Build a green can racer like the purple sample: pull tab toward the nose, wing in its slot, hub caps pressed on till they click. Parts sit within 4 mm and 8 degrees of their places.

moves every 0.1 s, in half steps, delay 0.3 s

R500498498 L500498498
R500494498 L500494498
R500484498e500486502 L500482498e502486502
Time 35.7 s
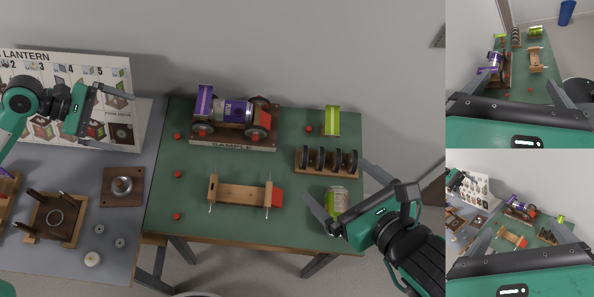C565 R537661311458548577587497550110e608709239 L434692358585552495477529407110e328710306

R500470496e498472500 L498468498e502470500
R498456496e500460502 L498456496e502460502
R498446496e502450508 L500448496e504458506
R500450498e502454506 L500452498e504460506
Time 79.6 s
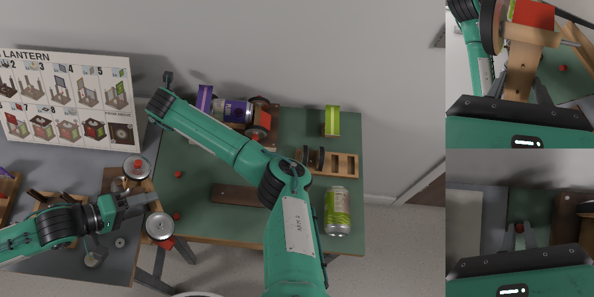C565 R446757399495593537599500514017e521696320 L447720321583542536462591482052e316698265

R538414464498482502500 L603486518502518498500e581496587
R548418459498476504500 L603494518500518498500e584492579
R557422455498472504500 L603500516500518498500e588486575
R565430453496470506500 L603508516500516498500e588482571
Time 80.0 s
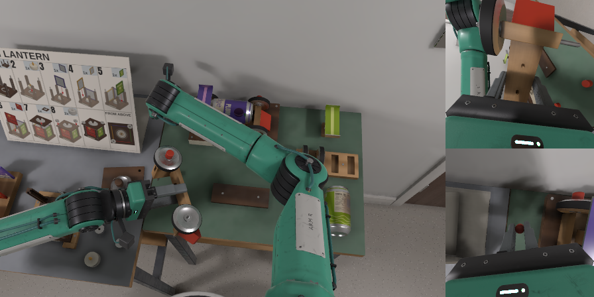C565 R449743395492593537598501519017e531692321 L465717325587541528461591486052e330700281

R569436450498468506500 L601516518500516496500
R575438448500468506500 L599524519502516496500
R581444448498470504500 L595532517502516496500
R581448448500470506500 L591538515500514498500
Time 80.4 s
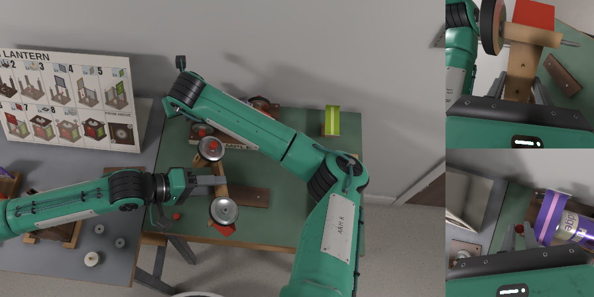C565 R461726386482593533592504539017e550687318 L488717329590540515461592492052e349698298

R577456448502470506500 L585542519502512498500
R579458446502470506500 L585546519502514496500
R581460446502470506500 L583550517500514496500
R583462446504470508500 L575550514500512496500
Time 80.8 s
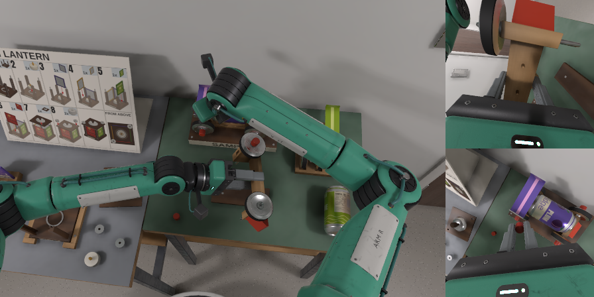C565 R478714376471591528581507559017e571681309 L510724334593537504463593497052e370694309

R581466444504472508500 L560548509500508496500
R583470442506470508500 L536544504500504498500
R583472442506470508500 L514538501
R581476442506472508500 L500530500502500500500
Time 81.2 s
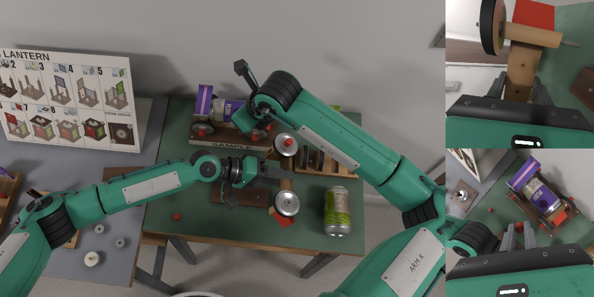C565 R497706364461589523565509575017e589674294 L529735338593535493465594502052e394706303

R581482440506472508500 L496522500
R584486436508472508500 L498512500
R582492434509472511500 L498504496
R576502432509472511500
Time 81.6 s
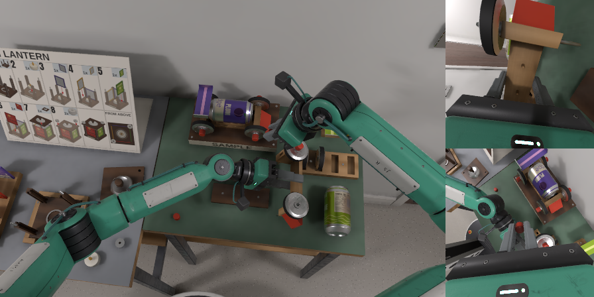C565 R516700352451585517547509588017e604664274 L535744339594534491466594503052e403710298

R568514430509474511500 L496498498
R550532431510476509500
R526546435508478508500
R495562442506482506500
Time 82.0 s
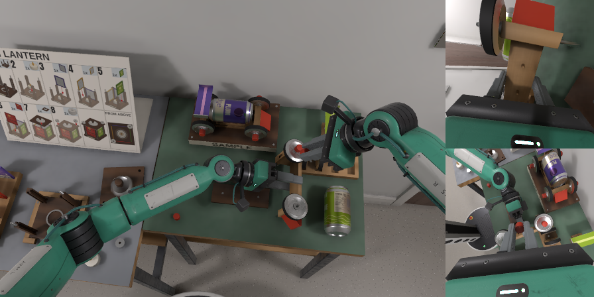C565 R534699339441580512526505596017e613647251 L535746339593534491466594503052e404711297

R471572452506486504500
R458566468
R459552480
R471530486
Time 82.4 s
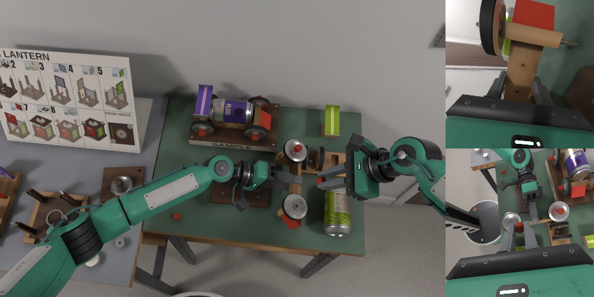C565 R540710325435575506511501599017e614635242 L534747339594534491466594503052e404711297

R484512493
hold
hold
hold
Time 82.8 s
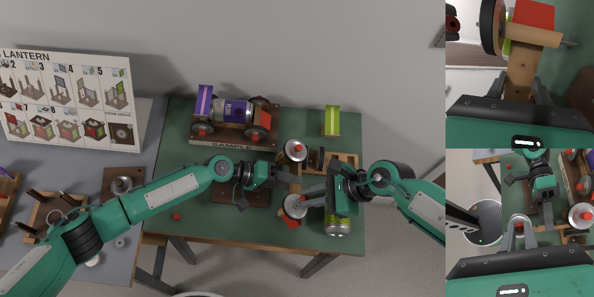C565 R533721320434575505508500600017e614640245 L535747339594534491466594503052e404711297

R498498498
hold
R494498498 L496496498
L494494498
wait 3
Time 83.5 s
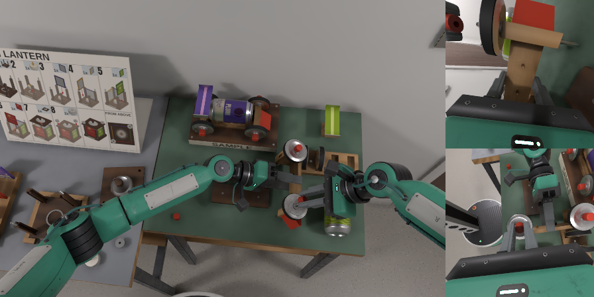C565 R532722320434575505508499600017e614640245 L534747339594534491466594503052e404711297

L500498496
L498500498
L498502498
L498502498
